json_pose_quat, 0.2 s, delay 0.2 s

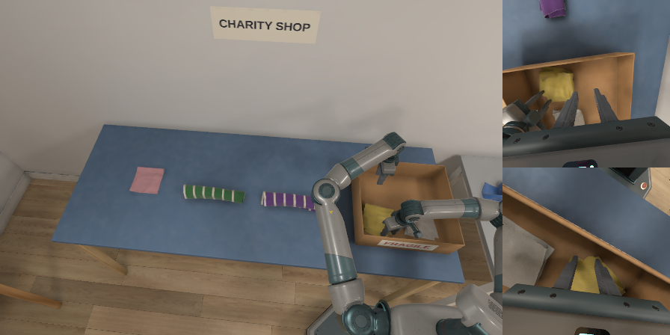R 493 -6 842, 0 1 -100, -34 94 1, 42. L 692 66 1005, -1 -12 -99, 100 0 -1, 39. Base. Camera -80 550 2245, 53 7 -85, 11 -99 -2
{"right": {"position": [0.493, -0.006, 0.842], "rotation": [0.000, 0.174, -0.985, -0.004], "gripper": 0.042}, "left": {"position": [0.692, 0.066, 1.005], "rotation": [0.038, 0.705, 0.707, -0.044], "gripper": 0.039}, "base": [0.000, 0.000, 0.000]}

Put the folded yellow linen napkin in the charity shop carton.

{"right": {"position": [0.493, -0.006, 0.837]}}
